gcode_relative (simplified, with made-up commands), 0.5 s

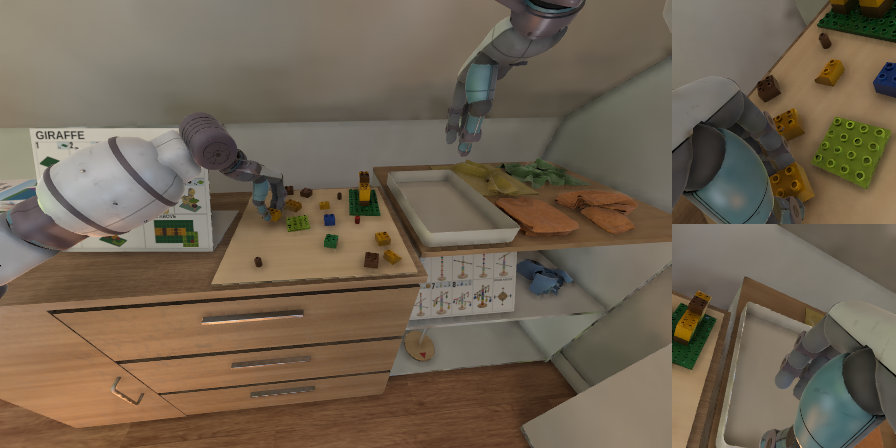R 722 -121 1132, 0 0 -100, 100 0 0, 44, tips 21 26 154, 30 90 155, 5 90 154. L 755 307 897, -1 0 -100, -98 18 1, 26, tips 22 -34 153, 30 -80 154, 6 -80 154. Base. Camera 262 18 1249, 79 16 -59, 20 -98 0

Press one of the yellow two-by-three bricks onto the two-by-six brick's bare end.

T2 G91 G1 X3.4 Y-5.8 Z12.1 A0.0 B0.0 C-1.7 S10.9
